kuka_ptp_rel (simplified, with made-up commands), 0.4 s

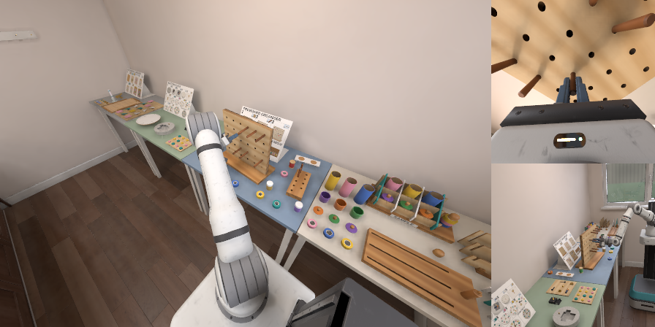R joints 31 54 91 -114 75 103, 554 -526 249, -6 -100 1, 70 -5 -71, 11. Torso joints 553. Base. Head -51 42. Camera -23 85 790, 47 -57 -67, -78 -63 0

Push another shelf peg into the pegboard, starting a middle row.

PTP_REL {A1 0.13, A2 1.00, A3 -0.70, A4 -0.77, A5 1.50, A6 0.57}
GRIP(0.0)
